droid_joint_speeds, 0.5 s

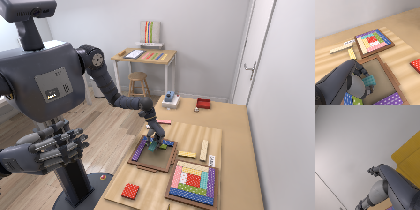R joints 17 24 11 124 -95 52 -131, 494 -166 483, 10 99 5, 96 -11 26, 96, tips 15 -12 123, 21 106 124, 4 106 125, -13 107 122, -28 104 102. L joints -6 21 -1 119 28 -80 38, 433 223 70, -10 -44 -89, -93 -27 23, 14, tips 15 -26 124, 15 -66 126, 7 -45 62, -10 -42 56, -22 -42 51. Torso joints 779. Base. Camera 860 -313 751, -50 69 -53, 82 57 -3

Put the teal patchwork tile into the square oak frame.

[0.00, 0.00, 0.00, 0.00, 0.00, 0.00, 0.00, 0.00, 0.000, 0.000, 0.000, 0.000, 0.000, 0.000, 0.000, 0.000, 0.000, 0.000, 0.000, 0.000, 0.000, 0.000, 0.000, -0.11, -0.10, -0.12, 0.10, -0.15, -0.05, 0.12, 1.00, 0.000, 0.000, 0.000, 0.000, 0.000, 0.000, 0.000, 0.000, 0.000, 0.000, 0.000, 0.000, 0.000, 0.000, 0.000, 0.000, 0.000, 0.000, 0.000]
